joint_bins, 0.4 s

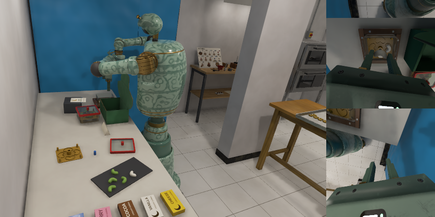R joints 112 69 -108 115 -118 101 -48, 422 -340 220, 1 0 -100, 88 -48 0, 31. L joints 81 -4 -90 82 109 -109 142, 406 -93 123, 0 1 -100, -36 93 1, 38. Torso joints 346. Base. Camera -213 1455 715, 11 -91 -40, -98 -16 10

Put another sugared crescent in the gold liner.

128 128 128 128 128 128 128 72 119 123 121 118 118 139 146 84 128 128 128 128
